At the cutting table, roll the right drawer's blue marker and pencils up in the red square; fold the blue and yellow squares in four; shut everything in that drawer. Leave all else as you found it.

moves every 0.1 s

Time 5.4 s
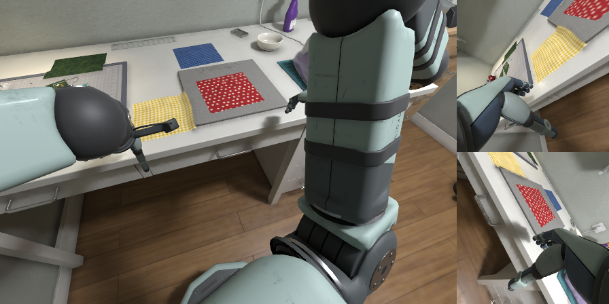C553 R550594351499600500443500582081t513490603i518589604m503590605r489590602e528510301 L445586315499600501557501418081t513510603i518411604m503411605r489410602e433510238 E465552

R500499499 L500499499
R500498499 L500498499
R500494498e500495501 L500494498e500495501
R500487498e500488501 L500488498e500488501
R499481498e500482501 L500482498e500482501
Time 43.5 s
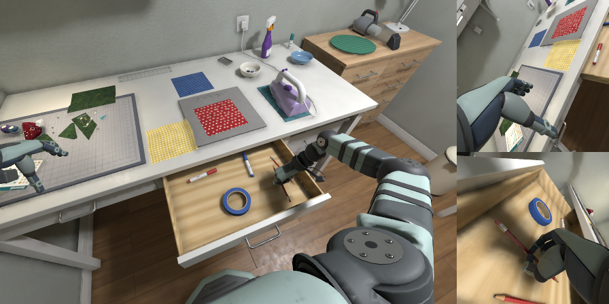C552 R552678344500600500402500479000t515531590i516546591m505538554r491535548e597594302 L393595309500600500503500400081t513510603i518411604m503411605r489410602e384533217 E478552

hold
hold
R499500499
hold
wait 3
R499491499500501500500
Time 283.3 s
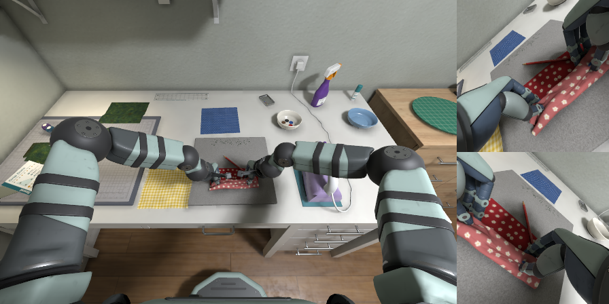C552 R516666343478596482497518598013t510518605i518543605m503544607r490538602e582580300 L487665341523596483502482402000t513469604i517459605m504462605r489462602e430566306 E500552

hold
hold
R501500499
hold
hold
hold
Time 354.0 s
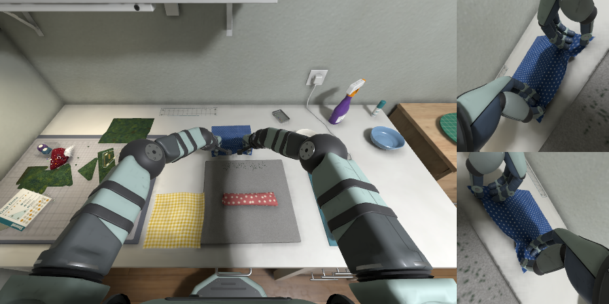C552 R519671382500600498474502597017t513526604i518556606m503555606r490553602e547579307 L484670382499600498484498401014t513474605i517446606m504448605r489447602e452582307 E500552

Li501496501
R501501498i500497500 L500501498i501497501
R501498498i500497499m500499500 L500498498
R501495498500500500500t500496500i500501499m500503500r500504500 L500495498500500500500t500503500i500494501m500497500r500497500
R500491498501500500500m500503499 L499492498502500499500t500504500i500494500m500496500r500496500
R500490498502500500500t500497500i500502500m500502499r500503500 L499490497t500503500i500499499m500497500r500498500
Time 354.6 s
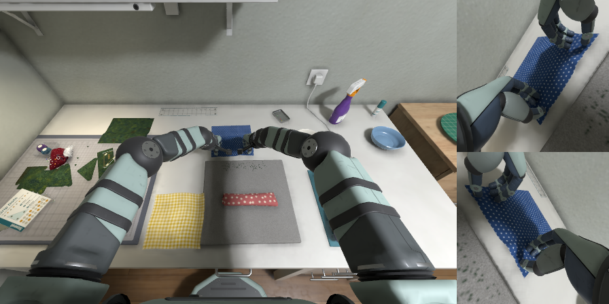C553 R519669382500600498474501597020t512523604i518555605m503556606r490556602e548576306 L484669381500600499484499401020t513476605i518441607m504446605r489445602e450580306 E500552

R500493497t500496500i500504500m500504499r500504500 L499492497t500505500i500499499m500495500r500496500
R500495497i500503500m500502500r500503500 L500495497t500502500i500502499m500498500r500498500
R500498497t500494500i500506500m500505500r500505500 Lt500505500i500498500m500495500r500495500
Rt500498500i500502500m500502500r500502500 L500500498t500502500i500499500m500498500r500498500
Rt500496500i500504500m500504500r500504500 L500500497t500505500i500496500m500495500r500495500
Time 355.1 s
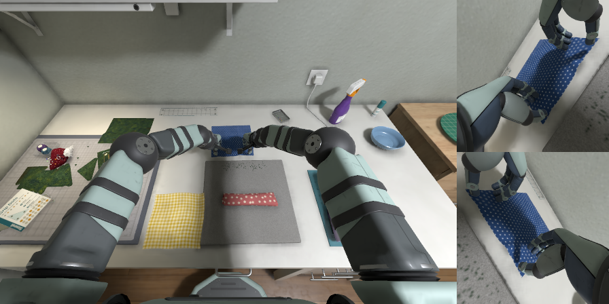C553 R519668381500600500474500597030t512518604i518561605m503560605r490561602e548574306 L484667381500600500484500401028t512481605i518440605m504440605r489440603e449578307 E500552

R500499497t500498500i500501500m500502500r500502500 Lt500502500i500498500m500499500r500498500
Rt500495500i500505500m500505500r500505500 L499499497t500505500i500496500m500496500r500496500
R500499497t500492500i500507500m500507500r500507500 Lt500507500i500493500m500494500r500494500
R500499498m500507500 Lt500508500i500492500m500492500r500493500
hold
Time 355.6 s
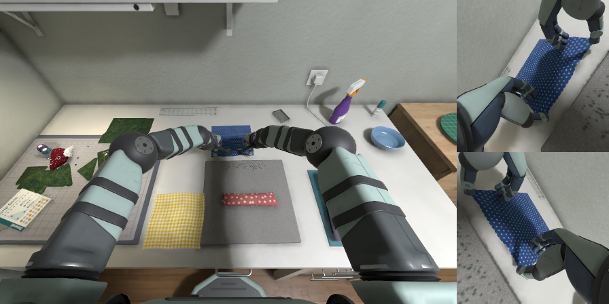C552 R519668381500600499474501597042t512512604i518567606m503567605r490567602e549574306 L484667380500600500484500401040t512487605i518434605m504435606r489434603e449578307 E500552

Rr500502500
L500499498
hold
hold
R500502499 L500502499
R500505499 L500505499
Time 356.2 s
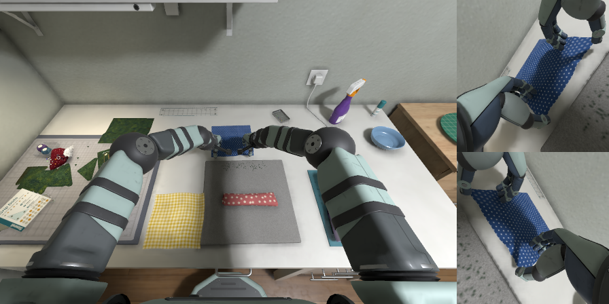C552 R519668381500600500474500597048t512509604i518569605m503570605r490570602e549574306 L484668380500600500484500401048t512491605i518430605m504430605r489430603e449578307 E500552

R500506498 L500506498
R500504498 L499504498
R500502499
hold
R500499498 L500499499
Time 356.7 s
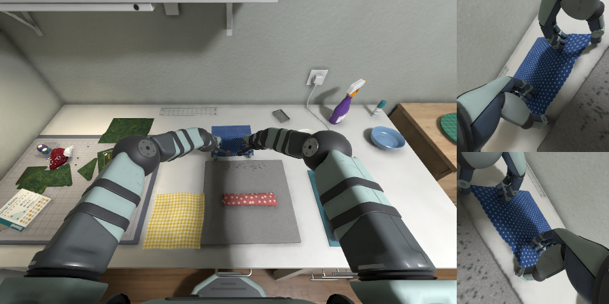C553 R519670381500600500474500597048t512509604i518569605m503570605r490570602e548576306 L484670380500600500484500401048t512491605i518430605m504430605r489430603e450580306 E500552

hold
hold
hold
R500500498 L499501498
R500502498 L499502498
R500503498 L500503498
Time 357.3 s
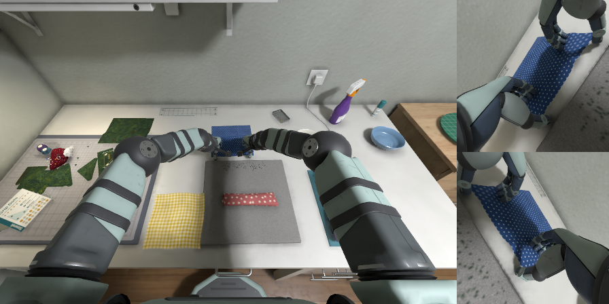C552 R519671381500600500474500597048t512509604i518569605m503570605r490570602e548577306 L484670380500600500484500401048t512491605i518430605m503430605r489430603e450580306 E500552

R500503499 L500503498
R500504498 L500504498
R500505498i500501500
Li499500500
Rt501500500
L500504498
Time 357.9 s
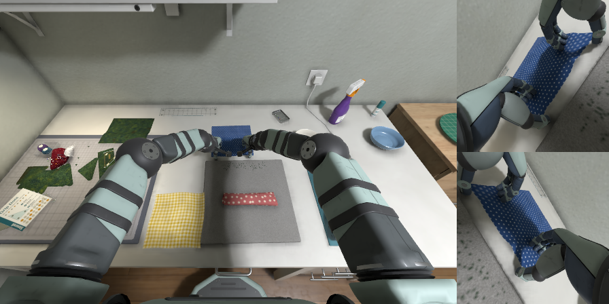C552 R519671382500600500474500597048t512509604i518569605m503569605r490570602e548578307 L485671382500600501484501401048t512491605i517430605m503431605r489430603e451582307 E500552

Ri500502500
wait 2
L499505497
R500506498m501501501 L499506497499499500500t501499500
Rt501501501 Lm500498501
L500505497
R500505497t500502500i500499500m500500501r500497500 Lt501498500i500501500m500500501r500502500
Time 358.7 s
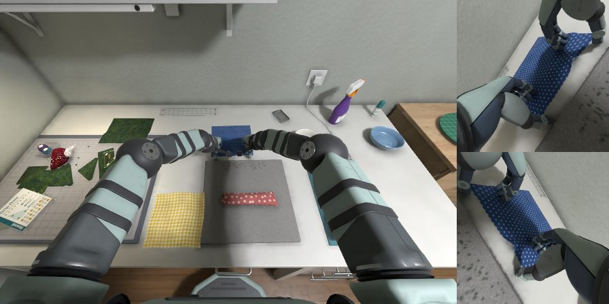C552 R519671382500600500474500597049t512508605i518570605m504569605r490570602e547579307 L484671382500600501484501401048t512491604i517430605m503430605r489430603e451582307 E500552

R501505496t501512499i500493500m500497500r500494500 L499504496t501492500i500504500m500502500r500505500
R501505495t501522497i500488499m500494499 L499504495t502482497i500510499m500505499
R501505494t503534491i499481497m500490498r500496500 L499504495t503469492i500517497m500510498r500504500
R501505495t503533489i499481496m500488498r500495500 L499504496t503470491i500518496m500511498r500504500
R502504495t502518493m500490498r500492500 L498503495i499516497m500510499r500507500
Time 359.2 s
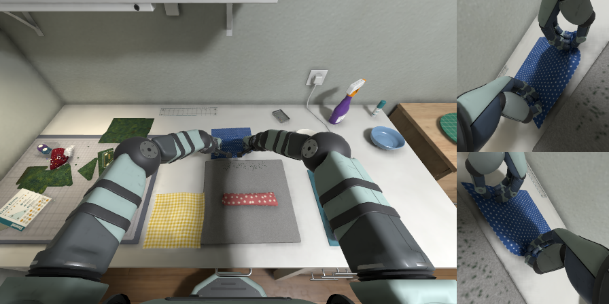C552 R519672381500600500474500597001t515541597i517552603m504558603r490562602e548578307 L485671380501600501484501401005t515462598i518446603m503441603r489437603e450581307 E500552

Rt500504498i500493498r500494500 L497502495t498518505i500495502m500499502r500502499
R503502494t499490505i500501501m500501501r500498500 L497502495i500489503m500496503
R503503494t498481507i500506502m500504502r500501500 L498503495t498520507i501491503m500496504r500501500
R502503495t498478507i500509503m500505503r500502500 L498504495i501494502r500501500
R502504496t499486504i500506502m499502502r500499500 L498505495t500501501i500500501m500501501r500503500
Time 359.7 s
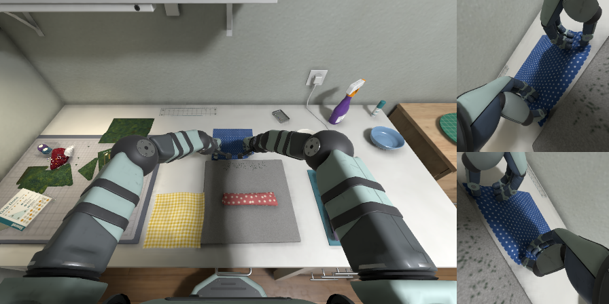C552 R519671380500600501474499597018t513526603i517556604m504558604r490559602e549576307 L484670379500600501484501401027t513479604i518440606m504440606r489440602e449580308 E500552

R502505496t499492502i500505502r500499500 L498505495t500495500i500503500r500505500
Rt499494501i500504501m499501501 Lt501489498i499506499m500503499r500506500
Rt500494502i501504501 Lt501488497i500507498m500504499
Rt500493502m500501501 L498505497t501493498i500504499r500504500
Lt500499500m500501500
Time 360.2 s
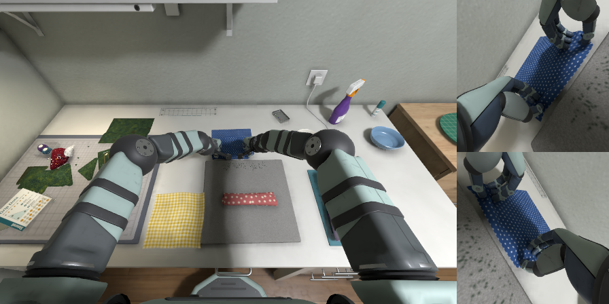C552 R519671379500600501474499597021t513524604i518558605m503557605r490558602e549576307 L484671378501600501484501401011t514468602i518446604m504444604r489447602e448580307 E500552

Rt500492502i500503501 Lt499504501i500499500
Rm500501501
Rt499491502 Lt499504501i500499501r500501500
Rt499491501
R502507496t499490501 Lt500503501
R503507494i500501500 L498505496500500501500t500503501
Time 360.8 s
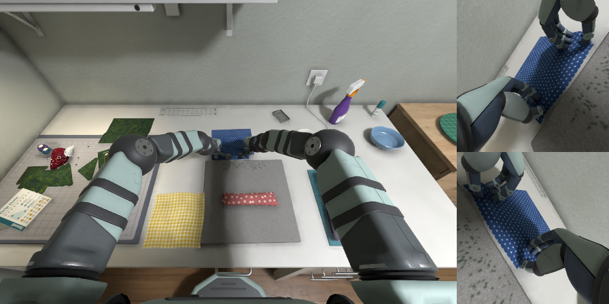C552 R519671379500600501474499597023t513523605i518559606m503557606r490558602e549576307 L484671378501600501484501401015t513472603i518445605m504444604r489448602e448579308 E500552

R503506493498501499500t499490501 L498505495
R503506492m500502500 L498505495
R503505492 L497505494
R504505493t500494500i499500500 L497504494
R503505493t500501499i499498499m500499499r500498500 L498504494
